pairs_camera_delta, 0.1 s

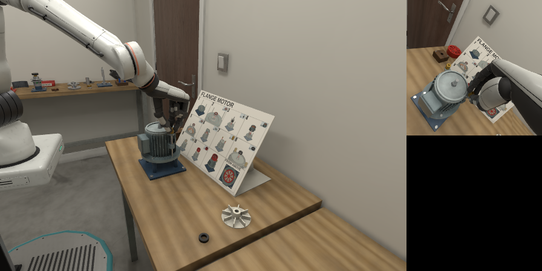R -118 -31 838, 4 87 49, 63 -40 66, 2, tips 16 55 175, 34 76 177, 9 80 178, -15 61 79, -31 60 72. Base. Camera 512, 3 -91 -41

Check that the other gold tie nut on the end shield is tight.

position x=+1 y=+0 z=+0 rotation rx=-0.2 ry=+6.4 rz=+2.9 grip=-2 thumb thumb_x=+9 thumb_y=+19 thumb_z=-6 index index_x=-2 index_y=-7 index_z=-3 middle middle_x=-1 middle_y=-11 middle_z=-5 ring ring_x=+0 ring_y=+0 ring_z=+0 little little_x=+1 little_y=+0 little_z=+0 | base forward=+0 left=+0 turn_left=+0.0
